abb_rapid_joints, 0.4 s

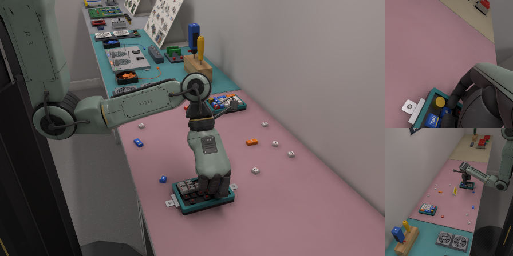R joints -12 -7 113 -30 -99 72, 456 -16 28, -5 10 -99, 38 -92 -11, 4, tips 22 39 129, 24 70 131, 8 54 76, -13 52 68. Torso joints 764. Base. Camera 487 -620 603, -12 83 -54, 99 14 0
MoveAbsJ [-11.6,-6.7,113.2,-30.4,-98.8,72.1], vmax, fine, tool0;
g_MoveTo 3.8;
Set_thumb [22.0,38.9,129.0];
Set_index [24.5,70.0,130.9];
Set_middle [8.1,53.6,76.0];
Set_ring [-13.4,51.7,67.8];
Set_torso [763.9];
Set_base [0.0,0.0,0.0];

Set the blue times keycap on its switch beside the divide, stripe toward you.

MoveAbsJ [-11.6,-6.7,112.8,-30.3,-98.5,72.2], vmax, fine, tool0;
g_MoveTo 0.0;
Set_thumb [22.5,43.7,127.0];
Set_index [25.0,65.4,128.7];
Set_middle [8.1,52.9,76.5];
Set_ring [-13.4,51.1,68.1];
Set_base [0.2,0.0,0.0];
